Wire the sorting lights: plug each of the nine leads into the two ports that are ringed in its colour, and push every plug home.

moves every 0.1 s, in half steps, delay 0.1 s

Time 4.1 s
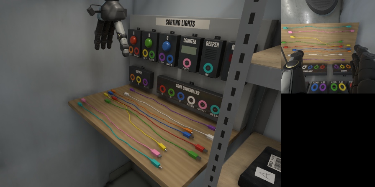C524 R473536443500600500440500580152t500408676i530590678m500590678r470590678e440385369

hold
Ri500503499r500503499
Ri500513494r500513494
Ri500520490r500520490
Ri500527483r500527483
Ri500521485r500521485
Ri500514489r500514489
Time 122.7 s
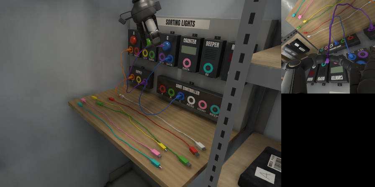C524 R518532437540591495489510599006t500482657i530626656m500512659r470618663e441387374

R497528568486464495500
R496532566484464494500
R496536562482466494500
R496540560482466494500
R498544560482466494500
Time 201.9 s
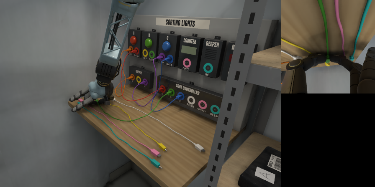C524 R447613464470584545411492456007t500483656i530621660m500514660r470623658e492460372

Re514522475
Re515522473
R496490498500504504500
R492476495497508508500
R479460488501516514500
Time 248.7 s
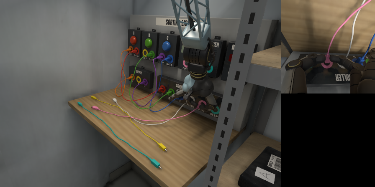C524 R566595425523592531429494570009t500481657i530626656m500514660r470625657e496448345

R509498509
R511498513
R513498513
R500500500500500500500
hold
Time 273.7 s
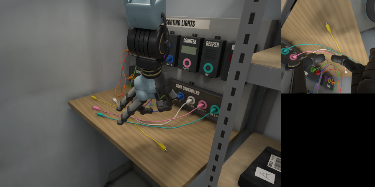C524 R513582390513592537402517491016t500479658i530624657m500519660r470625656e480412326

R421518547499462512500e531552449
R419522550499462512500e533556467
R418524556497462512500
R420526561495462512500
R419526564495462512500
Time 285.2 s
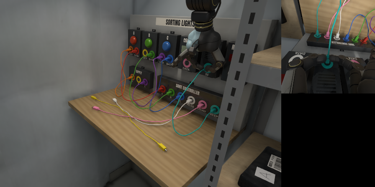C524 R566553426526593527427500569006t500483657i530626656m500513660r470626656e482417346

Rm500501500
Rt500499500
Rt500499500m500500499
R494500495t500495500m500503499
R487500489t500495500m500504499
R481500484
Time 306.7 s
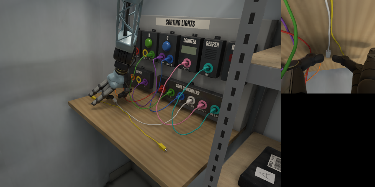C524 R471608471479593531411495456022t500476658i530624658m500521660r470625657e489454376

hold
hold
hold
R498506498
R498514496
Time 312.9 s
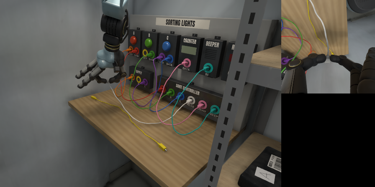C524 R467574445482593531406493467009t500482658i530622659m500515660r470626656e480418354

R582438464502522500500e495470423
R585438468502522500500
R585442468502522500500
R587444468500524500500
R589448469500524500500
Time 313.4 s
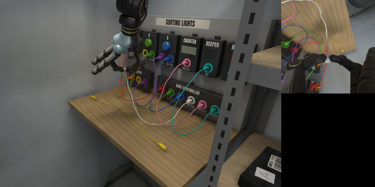C524 R487558436488593535401492487009t500482658i530622659m500515660r470626656e478410335

R591450471502524500500
R593452469502522498500
R594456467502524498500
R594460467500524498500
R596466467500526500500
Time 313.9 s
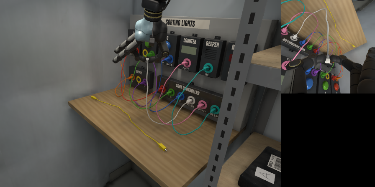C524 R511545428496592538401493507009t500482658i530622659m500515660r470626656e476406323

R598470465500526498500
R598480461502528498500
R598486461502528498500
R599496457500530498500
R599506457500530498500
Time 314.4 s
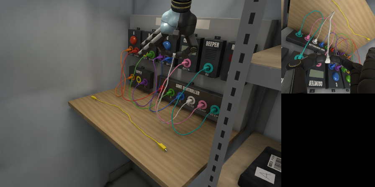C524 R535539419505592539405493530009t500482658i530622659m500515660r470626656e476407318

R595514457500532498500
R593522455498532496500
R593530457496534496500
R590538463496534498500
R591546469498534498500
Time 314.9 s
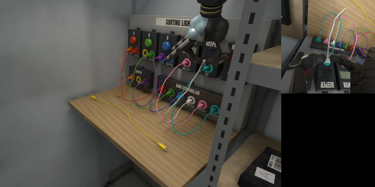C524 R560543407517592535417494555009t500482658i530622659m500515660r470626656e480411320

R587548476498532498500
R569538493498524498500
R545522508498512498500
R523508510
R508502503498502498500
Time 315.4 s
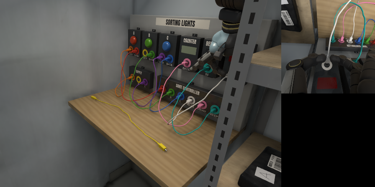C524 R579552403524593529431495573009t500482658i530622659m500515660r470626656e486421328

hold
hold
hold
hold
hold
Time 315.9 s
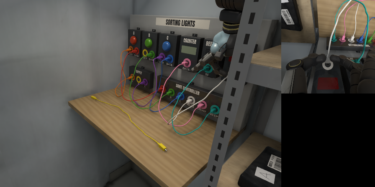C524 R581553403525593528432496573009t500482658i530622659m500515660r470626656e486421330

R497500506502498498500
R499500508502496496500
R501500508
R503500506
R505500507
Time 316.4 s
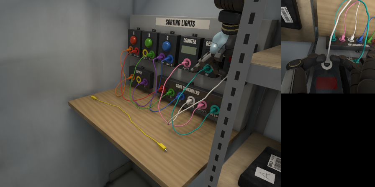C524 R581553404526592529431497572009t500482658i530622659m500515660r470626656e486421329

R508500505
R507498507500498500500
R507498507500496500500
R509498507500494500500
R511500507502492498500
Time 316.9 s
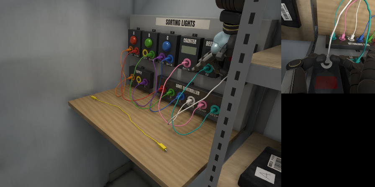C524 R582553406526592530430497571009t500482658i530622659m500515660r470626656e487423330

R513500511
R502502500500500500500
R500500502
R500502502
hold
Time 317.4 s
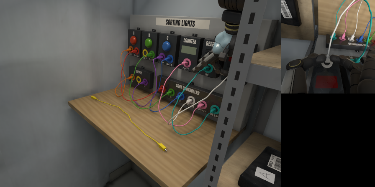C524 R583553406525592531428497569009t500482658i530622659m500515660r470626656e488424328

hold
hold
hold
R500500504500498500500
R501500506502500498500
R505500511504502496500
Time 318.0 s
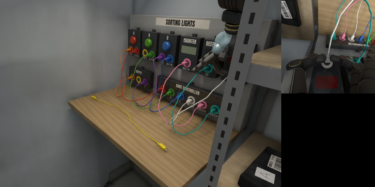C524 R583553406525592531428497569009t500482658i530622659m500515660r470626656e488424328

R509500513504500496500
R513500515502498498500
R514500517
R512502517
R509500515
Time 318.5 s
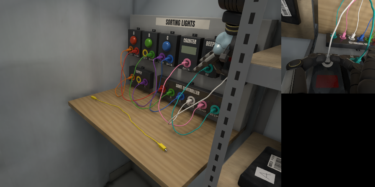C524 R584552407527591532427497569009t500482658i530622659m500515660r470626656e489425328

R509498513500498500500
R509500513
hold
hold
R505500507t500511494m500482490
R502500502t500501500m500499500
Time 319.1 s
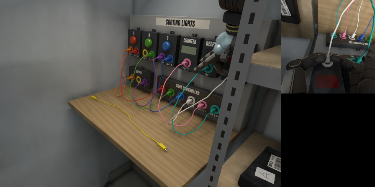C524 R584553407526591532427497569009t500482658i530622659m500515660r470626656e489426328

R500500500t500499500m500500501
R498500500m500501500
R485494490t500499500
R464488480t500499499m500501499
R434478477496500498500t500495499m500504499
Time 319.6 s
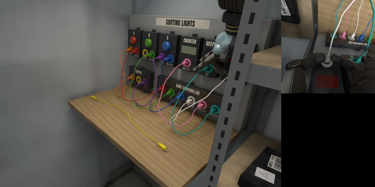C524 R583552407526591533427497568013t500481658i530622659m500517661r470626656e488424327

R409472485492500497500t500495500i500501499m500506500r500499501
R397470510486494495500i500502498
R395474530482488494500t500499501m500502500
R399480546481482492500i500503497
R406484553479478490500
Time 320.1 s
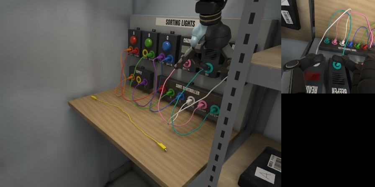C524 R562546406529592527424505565022t500476658i530622660m500522661r470625656e475405333

R412488554481478488500i500504496
R419492552483478488500
R421496551485478490500
R421500551487478491500
R419502552489478491500
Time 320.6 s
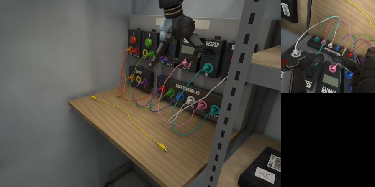C524 R540543418534592519415521548022t500476658i530622660m500522660r470625657e459393355

R414504556493476491500
R410508556495474493500
R407514551496472496500
R405520549496472498500
R401524545498470498500
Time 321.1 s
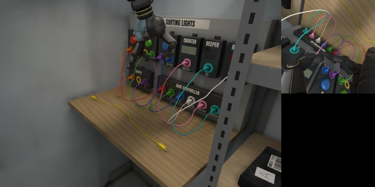C524 R519545432536591521408530527022t500476658i530622660m500522660r470625657e444389371

R401528543500470498500
R402530537500470498500
R402534533500470500500
R403538531502468500500
R403542527502468502500
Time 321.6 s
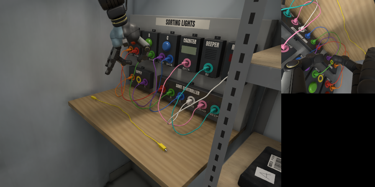C524 R494552443531590529405532502022t500476658i530622660m500522660r470625657e429388387

R403546525502468502500
R405546523502468502500
R406550521502466504500
R408552521500466504500
R410554521500466504500
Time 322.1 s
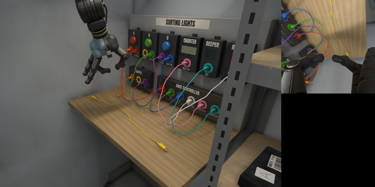C524 R469563450520590538408531475022t500476658i530622660m500522660r470625657e418394401

R411556524501464506500
R413560524501464508500
R421560524499464510500
R431560527499462510500
R441558530497462510500e527550531
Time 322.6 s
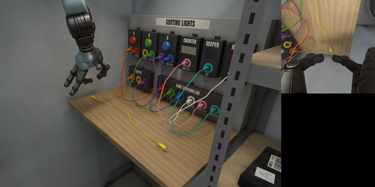C524 R447578457503591541419526448022t500476658i530622660m500522660r470625657e416404413

R457556534495464512500e540552524
R472550539493468513500e536552524
R490542539493476513500e521550528
R499536536488484515500e492550539
R502532536487488515500e471556549
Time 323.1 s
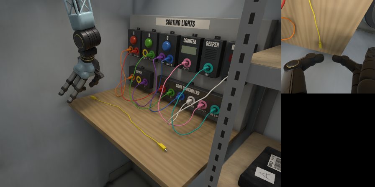C524 R437592466482592535435516426022t500476658i530622660m500522660r470625657e423417420

R516546546484492517500e468576559
R531560555480496516500
R532562547483500512500
R521550528
R509528509
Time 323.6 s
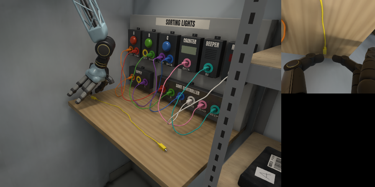C524 R441604477468593519439495421022t500476658i530622660m500522660r470625657e417438434

hold
hold
R500500500500500500500
hold
hold
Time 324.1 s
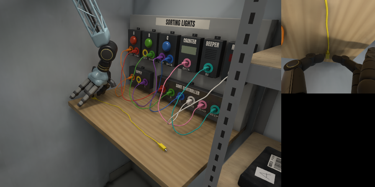C524 R442608478468593519439495421022t500476658i530622660m500522660r470625657e418442436

hold
R496504502500502500500
R494512503500504500500
R494518503
R498520502
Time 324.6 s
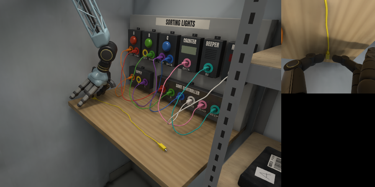C524 R442609479468593520438495422022t500476658i530622660m500522660r470625657e418443436

R500518500
R502514500
R500508500
Ri500505495
Ri500505495
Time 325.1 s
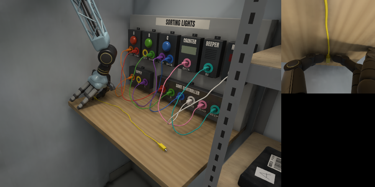C524 R441612479468593520438495422021t500477658i530623659m500522660r470625657e419446437

Ri500505495
Rt500498501i500505495
Ri500505495
Ri500505495
Rt500503501i500500499m500496500
Rt500504501m500495500
Rm500495500
Rt500504501i500501499m500495500
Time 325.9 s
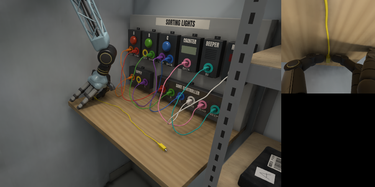C524 R441613479468593520438495422017t500478657i530623658m500519660r470625657e419445437

Rm500495500
Rt500503500i500502498m500495499
Rt500502499m500494497r500499501
Rt500509494i500499501m500483489r500496503
Rt500516490i500495504m500473481r500493506
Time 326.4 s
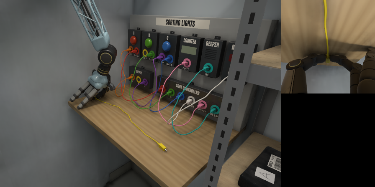C524 R441612479468593520437495422009t500482658i530623659m500514661r470625657e419446437

Rt500518489i500491507m500471479r500493506
Rt500519489i500489509m500470479r500492506
Ri500489508r500492506
Ri500490508r500492506
R502504502t500519488m500470478r500492505
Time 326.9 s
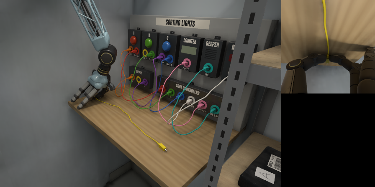C524 R441612479467593518438493422006t500483657i530619662m500512660r470614666e418446437

Ri500492506r500492505
Ri500506495r500509493
Ri500510490r500517488
Ri500513488r500516487
Ri500506495r500511491
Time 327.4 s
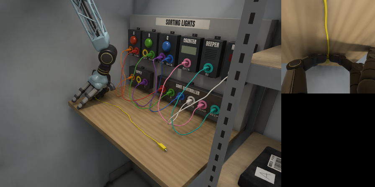C524 R441613479467593519438494422006t500483657i530624658m500513660r470615665e419446437

Ri500497503
Ri500495505
Ri500496504
hold
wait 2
R494486495500506500500
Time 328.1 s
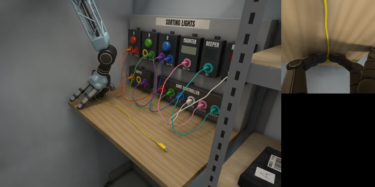C524 R441613479468593520438495422006t500483657i530625657m500513660r470626656e419446437

R485468488500514498500
R470448477502526498500
R457442464504534498500
R454444457504538498500
R456452456502536498500
